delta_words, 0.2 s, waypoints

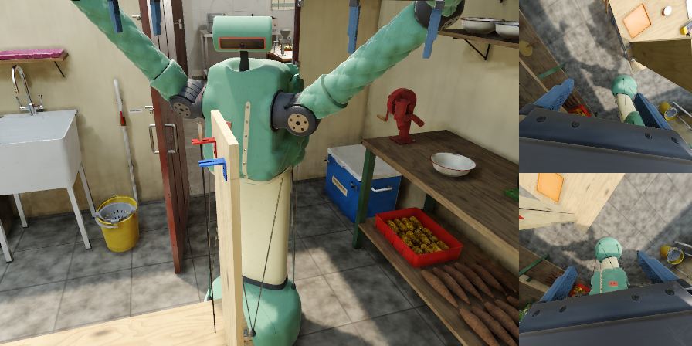R -307 109 996, 0 100 0, -92 0 39, 110. L 217 100 651, 0 100 0, -92 0 39, 110. Camera 1706, 0 46 89, 100 0 0

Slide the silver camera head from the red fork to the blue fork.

hold
